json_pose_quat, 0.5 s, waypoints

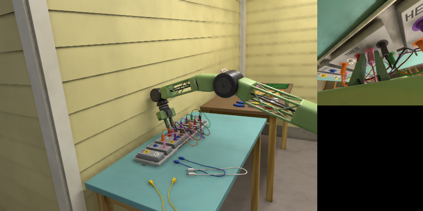R 1054 -84 873, -41 16 -90, -37 -93 0, 22. Base. Camera 357 1053 1400, 55 -80 -26, -83 -55 -8
{"arm": {"position": [1.054, -0.084, 0.873], "rotation": [0.041, -0.957, 0.183, 0.222], "gripper": 0.022}, "base": [0.000, 0.000, 0.000]}

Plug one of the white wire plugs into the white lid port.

{"arm": {"position": [1.058, -0.082, 0.958], "rotation": [0.024, -0.973, 0.181, 0.141], "gripper": 0.025}}
